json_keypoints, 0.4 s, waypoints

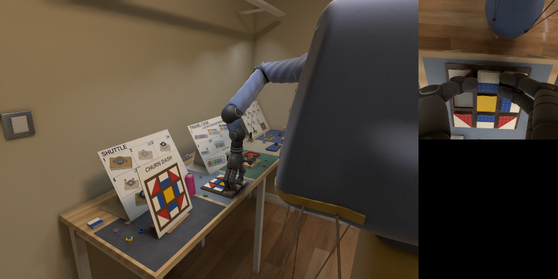R 443 -265 21, 0 1 -100, 9 100 1, 37, tips 0 -30 159, 15 29 160, -15 29 160. Base. Camera 39 738 579, 46 -84 -29, -88 -48 0
{"arm": {"points": [442.6, -265.6, 140.7, 440.4, -293.1, 20.5, 445.6, -236.5, 20.9], "thumb": [0.0, -30.2, 159.1], "index": [15.2, 29.1, 160.2], "middle": [-15.2, 29.1, 160.4]}, "base": [0.0, 0.0, 0.000]}

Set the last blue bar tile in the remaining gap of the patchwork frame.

{"arm": {"points": [442.6, -265.6, 140.8, 440.0, -297.1, 20.6, 445.9, -232.4, 21.0], "thumb": [0.0, -33.8, 159.0], "index": [15.2, 32.7, 160.2], "middle": [-15.2, 32.6, 160.4]}, "base": [0.1, 0.2, 0.000]}
